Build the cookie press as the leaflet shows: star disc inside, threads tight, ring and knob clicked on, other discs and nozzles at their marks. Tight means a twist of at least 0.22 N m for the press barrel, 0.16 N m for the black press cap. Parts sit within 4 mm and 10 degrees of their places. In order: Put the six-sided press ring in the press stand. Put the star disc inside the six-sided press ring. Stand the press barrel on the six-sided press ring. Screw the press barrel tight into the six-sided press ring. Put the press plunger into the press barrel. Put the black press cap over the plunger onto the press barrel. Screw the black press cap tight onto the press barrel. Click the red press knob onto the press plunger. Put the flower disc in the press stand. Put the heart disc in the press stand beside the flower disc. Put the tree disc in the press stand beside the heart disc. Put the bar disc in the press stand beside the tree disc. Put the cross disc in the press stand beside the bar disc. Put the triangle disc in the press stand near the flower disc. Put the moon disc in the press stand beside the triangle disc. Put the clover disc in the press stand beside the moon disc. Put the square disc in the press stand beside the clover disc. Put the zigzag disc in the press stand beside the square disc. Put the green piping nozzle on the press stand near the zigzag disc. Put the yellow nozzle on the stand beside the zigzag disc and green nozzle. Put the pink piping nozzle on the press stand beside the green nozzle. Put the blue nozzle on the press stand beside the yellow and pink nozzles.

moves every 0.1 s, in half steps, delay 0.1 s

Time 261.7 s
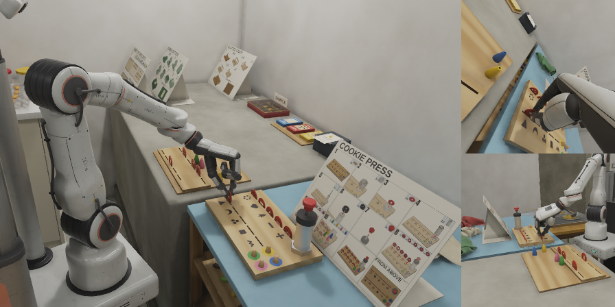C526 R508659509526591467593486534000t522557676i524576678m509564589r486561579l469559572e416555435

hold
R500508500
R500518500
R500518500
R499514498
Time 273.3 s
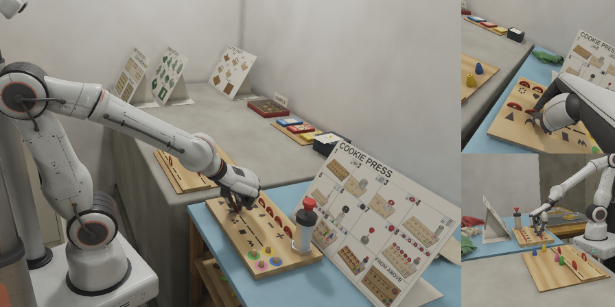C526 R515664494499598521595494530000t521556676i523576678m509564589r486561580l469559572e397558435

Rt501504499i501496499
R500502500t500501500i500499500
Rt500499500i500501500
Rt500498500i500501500
Rt500497500i500502499
Rt500496500i500502499
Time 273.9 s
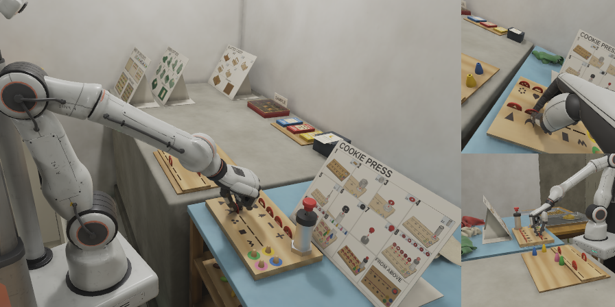C526 R515664494500598521595494530000t521556676i523578678m509564589r486561580l469559572e397558435

R500500500t500491501i499508500m500499506r500500504l500498504
R500498500t500489501i499508500r500498505
R500490500t500489501i499506501m500499511r500497510l501498508
R498482501t500491501l501498506
R498468505t500499501m500501505r500500505l500500504
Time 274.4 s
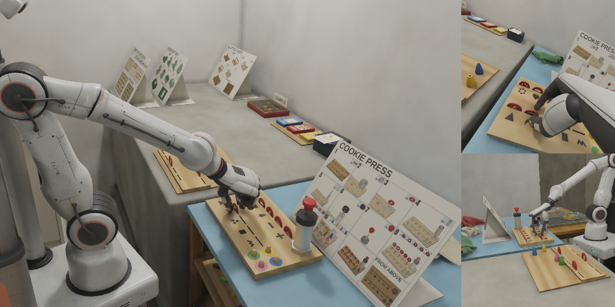C526 R514662494499598521595494530010t521543676i522587678m509562600r486558589l469556580e396559435

R492458512497500499500t500503500m500500503r500500503l500500502
R483456530493500499500m500500503r500500503l501500502
R473460547490500498500t500503500l501500502
R470464555489500496500m500500503r500499502l501500502
R467476559487498495500t500501500l500499502
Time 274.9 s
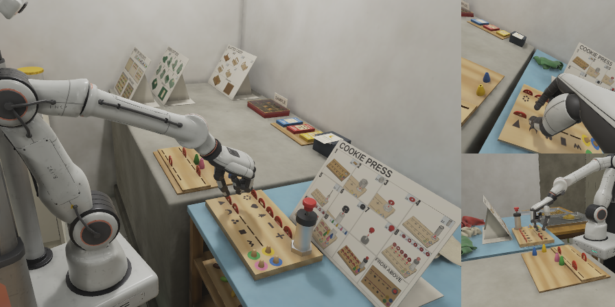C526 R509651503502599515595494530007t522546677i522587678m509562604r486557593l470556583e394561427

R466488561487498495500
R465496564487500495500
R462498572484500494500
R457500579481500493500
R453500590481498491500
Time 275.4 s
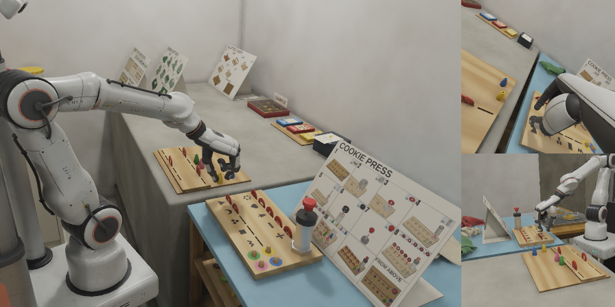C526 R499649521509600499595492531006t522547677i522586678m509562606r486557594l469555585e408558425

R449502596479498492500
R444504600477498493500
R444504600475498494500
R448508594477500493500
R451518586480500494500
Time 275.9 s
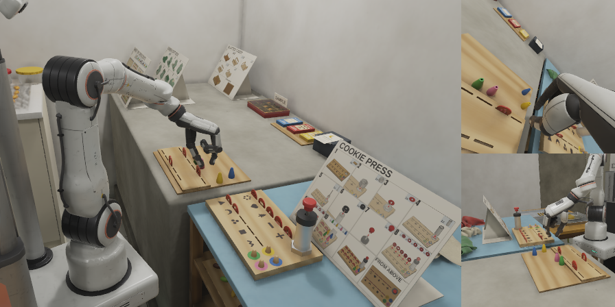C526 R485650547519596478594489533006t522547677i522586678m509562606r486557594l469555585e422555450

R464528565486498498500
R481534535493498499500
R494526511
R500510500501500502500
hold
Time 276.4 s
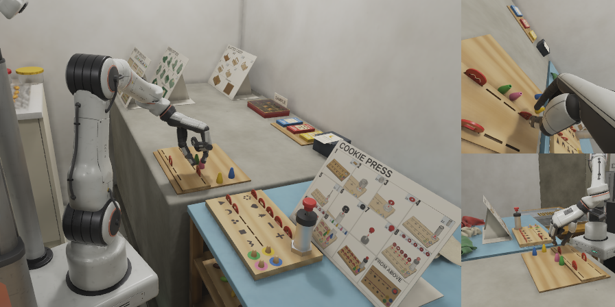C526 R479656557521593471593489534006t522547677i522586678m509562606r486557594l469555585e423557464

hold
hold
hold
R502498495
hold
hold
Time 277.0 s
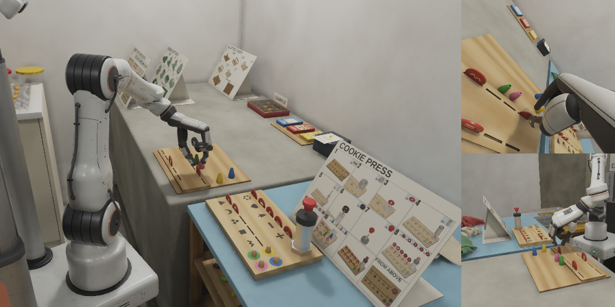C526 R479656556521593471593490534006t522547677i522586678m509562606r486557594l469555585e423557464

R501500497t500501500i500499500
R501514497t500505500i500495500
R502528495i500495500
R502528495t500505500i501494500
R501518497t500505500i501494500
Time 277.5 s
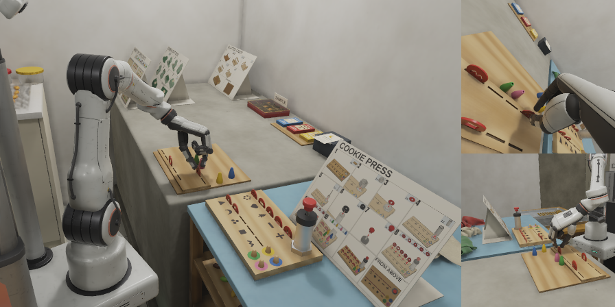C526 R480661556521593471593490534000t522552677i523581678m509562606r486557594l469555585e424558465

Rt500505500i501494500
Rt499505500i500494500
R499498498t499502500i500497500
Rt500503498i501495498m500500499r500501499l501500499
Rt501507497i501492496m500500496r500501496l501501497
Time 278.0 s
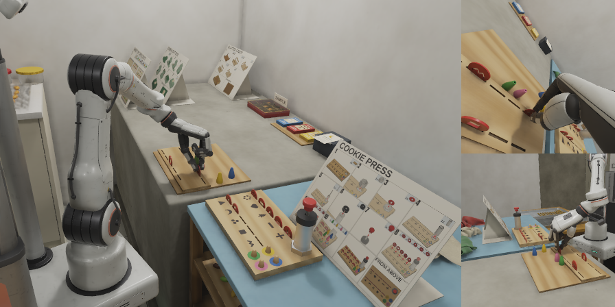C526 R480662556521593471593490534000t521554677i523574679m509562605r486557594l470555585e424558466

R501496497t502512496i501492497m500499495r500500496l501501496
R501484497m500500495r500500496l501501496
R501472497i502490497m500500495r500500496l501501496
R501466497i502489496m500500496r500500496
R501466497m500500496r500501496l500501497
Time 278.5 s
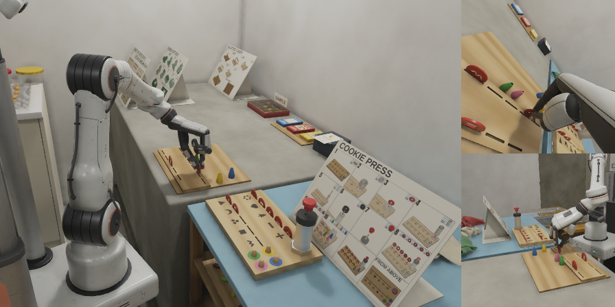C526 R480657556521593471593490535000t521556676i524575679m509562597r486557587l470557578e424557464

R501478497498500501500m500500496r499501496l500501497
R499492498
Rm500500496r499501496l500501497
hold
Rm500501497r500501497l500501497
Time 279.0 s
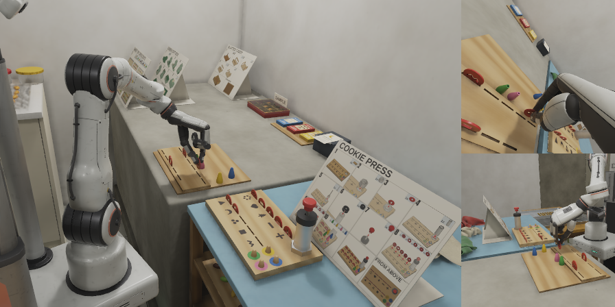C526 R480654556521593471593490535000t521556676i523575678m509562592r486558582l469559574e423557463

Rm500502498r500502498
R503496497
R506482489
R512466477
R523456454
R537454431502500499500
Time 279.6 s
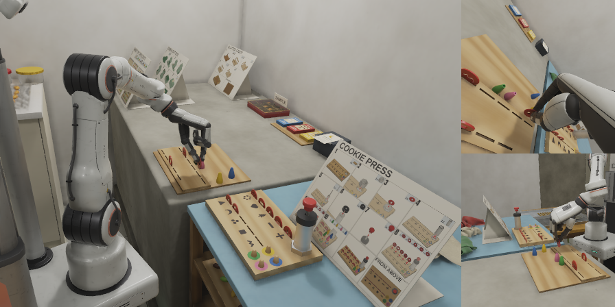C526 R481649553521593471593490535000t521556676i523575678m509564590r486560580l469559572e423556456

R546470413
R550486407
R551496404
R552498402
R554500401500500496500
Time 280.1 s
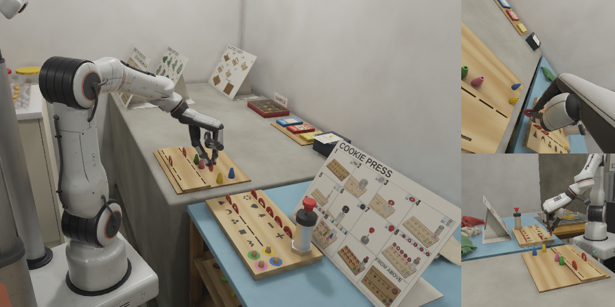C526 R494644529520594472593490535000t521556676i523575678m509564590r486560580l469559572e417555436

R554498401
R551498404
R553500404
R553508404
R551518404
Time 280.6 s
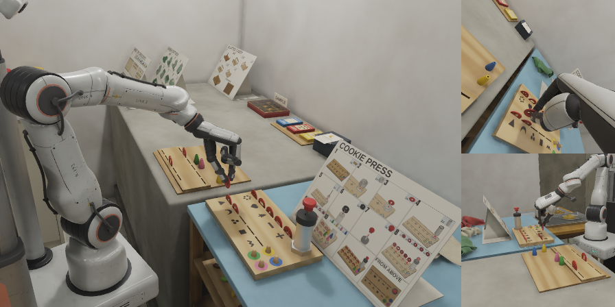C526 R509644503521594472593489535000t521556676i523575678m509564590r486560580l469559572e405558424

R545534416
R538546430500500496500
R525548454
R512538477
R505522491
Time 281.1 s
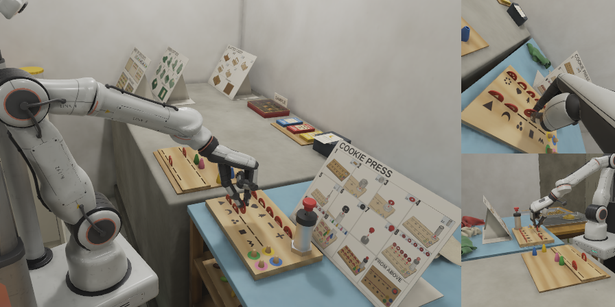C526 R519655484522594473593488535000t521556676i523575678m509564590r486560580l469559572e399559427

R501508497
hold
hold
hold
hold
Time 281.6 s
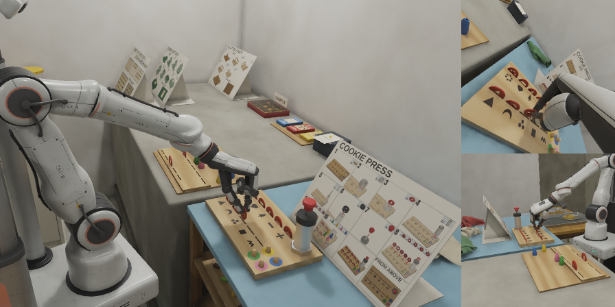C526 R519657484523593473593488535000t521556676i523575678m509564590r486560580l469559572e399559427

hold
hold
R501500502
Rt503510497m500500499r500501499
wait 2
R499502498499502498500
R499506498497502499500
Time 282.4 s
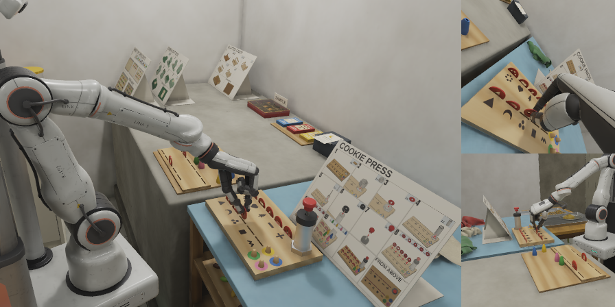C526 R519657484523593472593488535000t522556676i523575678m509564589r486561579l469559572e400559427

R500508500
R500508500
R500506500
R500506500
hold
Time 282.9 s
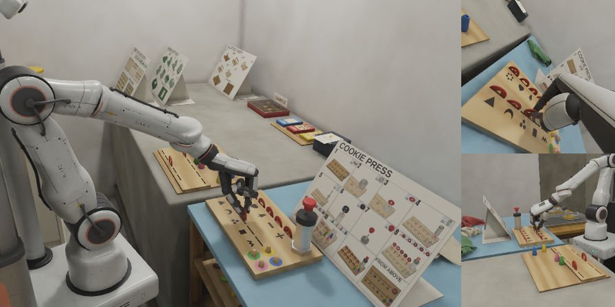C526 R519658484523593471593487534000t522556676i523575678m509564589r486561579l469559572e401558428

hold
hold
R499498498
R497490499
hold
hold
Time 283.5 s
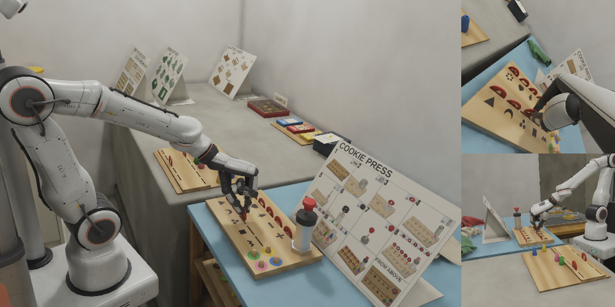C526 R519657484523593471593488534000t522556676i523575678m509564589r486561579l469559572e400559427

R502498499
hold
hold
hold
R499502498501498502500
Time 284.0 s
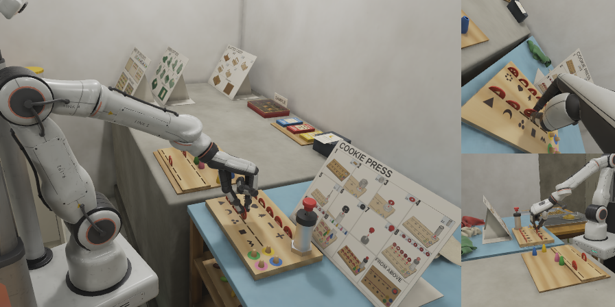C526 R519657484523593471593488534000t522556676i523575678m509564589r486561579l469559572e400559427

R499506498
R499508498503498501500
R501506497
R501504497
R500504500
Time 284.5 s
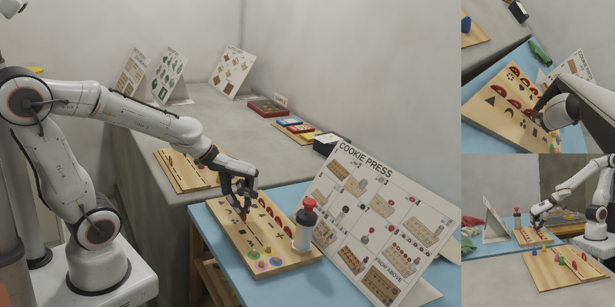C526 R519658484522594473593488535000t522556676i523575678m509564589r486561579l469559572e400559428

hold
hold
hold
R500510500
R500518500
R500518500
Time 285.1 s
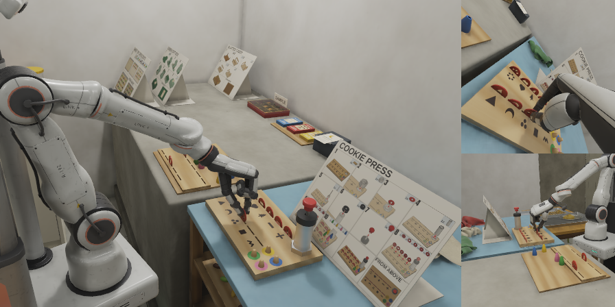C526 R519660484522594473593488535000t522556676i523575678m509564589r486561579l469559572e401558429

R500512500
R500508500
hold
hold
hold
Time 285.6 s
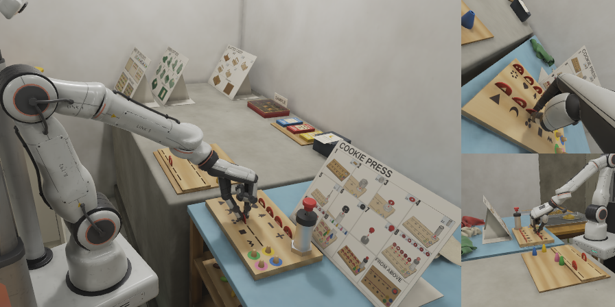C526 R519663484522594473593488535000t522556676i523575678m509564589r486561579l469559572e402558429

Rt501505499i501495499
R501500497t501500500i500499500
Rt500499500i500501500
R500500500t500498500
Rt500498499i500502499
R500500500t500497500i499503500
